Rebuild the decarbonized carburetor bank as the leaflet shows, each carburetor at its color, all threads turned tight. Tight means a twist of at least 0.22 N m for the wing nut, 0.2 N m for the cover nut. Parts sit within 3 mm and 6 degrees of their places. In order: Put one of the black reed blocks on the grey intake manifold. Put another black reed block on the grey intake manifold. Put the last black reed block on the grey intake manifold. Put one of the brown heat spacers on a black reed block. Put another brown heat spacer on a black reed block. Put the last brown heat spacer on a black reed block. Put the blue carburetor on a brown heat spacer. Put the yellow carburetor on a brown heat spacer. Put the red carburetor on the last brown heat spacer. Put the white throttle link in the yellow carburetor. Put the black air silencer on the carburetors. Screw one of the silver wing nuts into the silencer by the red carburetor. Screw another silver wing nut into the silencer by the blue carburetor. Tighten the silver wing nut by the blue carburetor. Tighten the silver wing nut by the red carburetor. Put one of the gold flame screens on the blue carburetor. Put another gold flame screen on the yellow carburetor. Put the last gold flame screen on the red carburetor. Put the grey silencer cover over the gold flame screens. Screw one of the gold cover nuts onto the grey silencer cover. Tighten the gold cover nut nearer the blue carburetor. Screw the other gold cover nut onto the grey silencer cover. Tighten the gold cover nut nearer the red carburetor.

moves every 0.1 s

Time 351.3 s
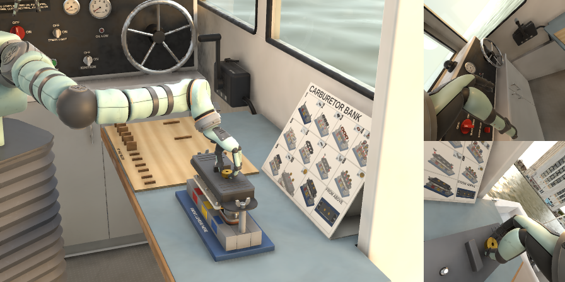C523 R509655578500600500574500433018t509523604i514554605m503554605e426605555 L333599795500600500437500423081t513510603i518411604m503411605e251580756

R498498500500502500500
R499498500500514500500
R500498501500525500500
R501498501500519500500
hold
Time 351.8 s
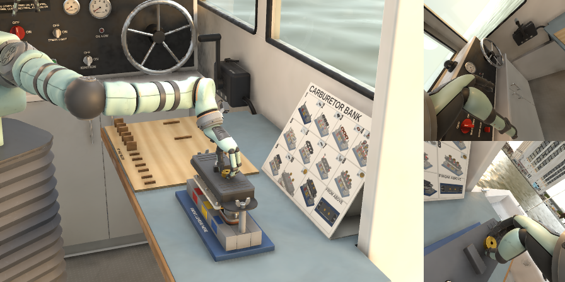C523 R508655578500600500556500417016t508524604i522552604m505554605e431601558 L333599795500600500436500423081t513510603i518411604m503411605e251580756

Rt513533484m499488495
hold
hold
Rt514533483
Rt512525490i495483493m501491497
Rt504509498i498494498m501497499
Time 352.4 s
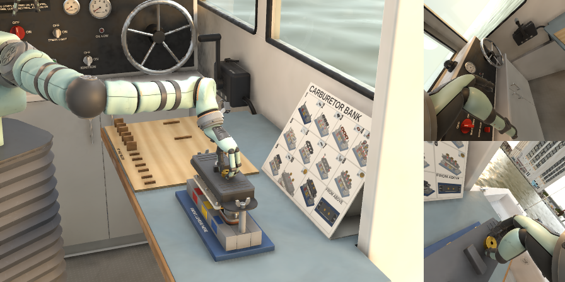C523 R508655578500600500555500417017t508524604i520553605m503554605e431601559 L333599795500600500437500423081t513510603i518411604m503411605e251580756

Rt500499500i501500500m500501500
Rt500499500i501501500m500501500
Rt501499500i501502500m500502500
Rt501499500i501502500m500502500
Rt502495500i501505500m500506500
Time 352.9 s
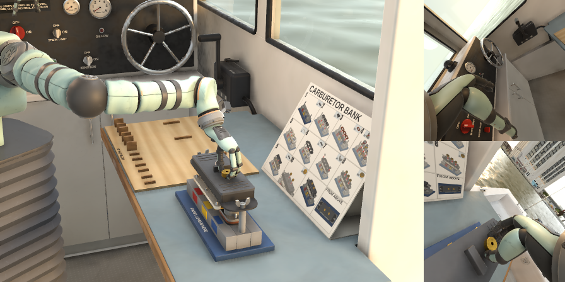C523 R509655578500600500555500417023t508521604i522555605m503557605e432600559 L333599795500600500437500423081t513510603i518411604m503411605e251580756

R499498500t504493500i498507500m500507500
Rt504495500m501505500
Ri497503500m501501500
Rt502500500i497502500
hold
